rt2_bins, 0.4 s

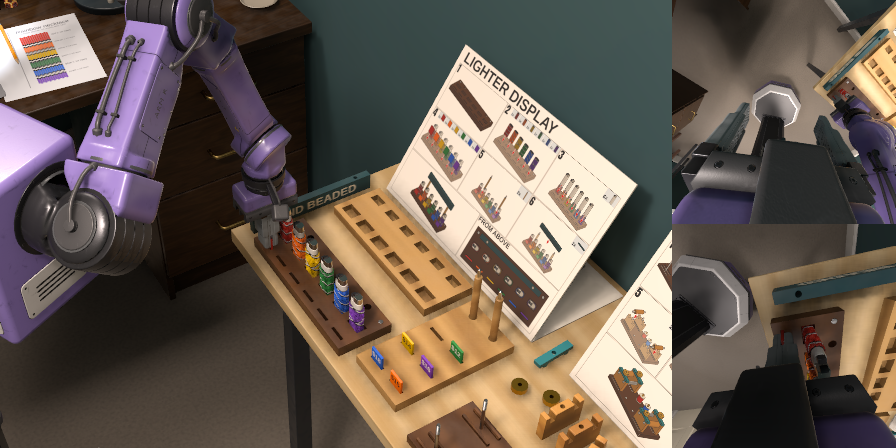R 446 -205 38, 0 0 -100, 90 -44 0, 3. L 491 17 324, 0 0 -100, 4 -100 0, 94. Base. Camera -503 -968 1225, 60 40 -69, 55 -84 0

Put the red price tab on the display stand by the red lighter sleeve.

0 128 128 128 128 128 128 218 128 128 128 128 128 128 0 128 128 128
